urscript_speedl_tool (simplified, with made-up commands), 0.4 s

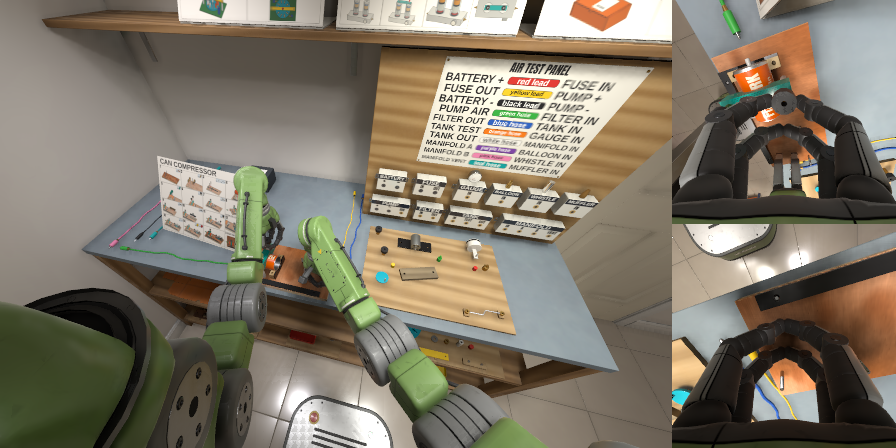R -54 716 393, -1 100 0, -87 -1 49, 0, tips 19 -4 145, 18 5 145, -18 5 145, -18 -4 145. L -220 624 483, 0 100 0, 54 0 84, 20, tips 18 18 147, 18 -19 146, -18 -6 142, -18 6 142. Base. Camera 748, 0 74 67, 100 0 0

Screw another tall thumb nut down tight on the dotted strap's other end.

right: speedl(in_tool([0.000, 0.000, 0.000, 0.00, 0.00, 0.00]), a=5)
right: rq_move(255)
right: set_thumb([0.000, 0.000, 0.000])
right: set_index([0.000, 0.000, 0.000])
right: set_middle([0.000, 0.000, 0.000])
right: set_ring([0.000, 0.000, 0.000])
left: speedl(in_tool([0.001, 0.007, 0.000, 0.00, 0.01, -0.49]), a=5)
left: rq_move(203)
left: set_thumb([0.000, 0.030, 0.009])
left: set_index([-0.001, -0.037, 0.012])
left: set_middle([0.000, -0.018, 0.006])
left: set_ring([0.000, 0.018, 0.006])
set_base([0.000, 0.000, 0.000])
